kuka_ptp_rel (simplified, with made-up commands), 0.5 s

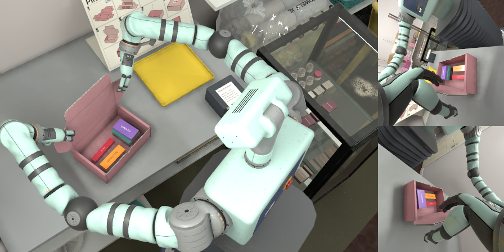R joints 77 36 -53 59 143 -99 -67, 568 -79 1042, 23 20 -95, -59 81 2, 61, tips 13 3 105, 18 76 105, 4 77 105. L joints 65 39 -24 56 141 -130 -60, 571 222 1041, 24 -19 -95, 59 81 -1, 62, tips 12 -3 105, 18 -77 106, 3 -77 105. Torso joints 300. Base. Camera -77 549 2340, 24 -42 -87, -80 -60 7

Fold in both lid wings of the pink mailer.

R: PTP_REL {A1 1.82, A2 -1.88, A3 -2.59, A4 0.19, A5 -3.13, A6 6.28, A7 2.18}
R: GRIP(64.9)
L: PTP_REL {A1 -1.06, A2 -1.91, A3 0.53, A4 4.12, A5 -6.07, A6 6.66, A7 2.84}
L: GRIP(64.7)
L: SET_thumb({thumb_x 0.0, thumb_y 3.3, thumb_z -0.5})
L: SET_index({index_x 0.0, index_y -2.2, index_z -0.5})
L: SET_middle({middle_x 0.0, middle_y -1.3, middle_z 0.0})
